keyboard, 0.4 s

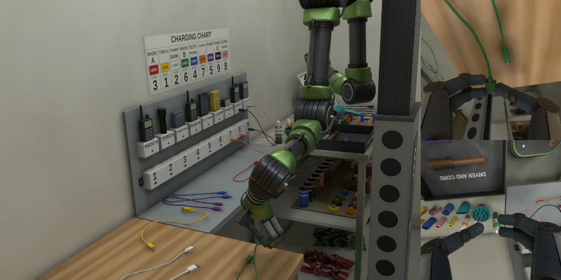R 452 427 2085, -20 97 11, -49 0 -87, 21, tips 0 -19 129, 12 19 131, -12 19 131. L 111 596 1054, 15 99 7, -65 5 76, 12, tips 0 14 128, 12 -16 130, -12 -13 130. Base. Camera 646, -2 27 96, 100 6 0

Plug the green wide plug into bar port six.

L> a20 r82 s16 k24 e31 j4 x12 thumb 0 -3 -2 index 0 2 -1 middle 0 2 -1
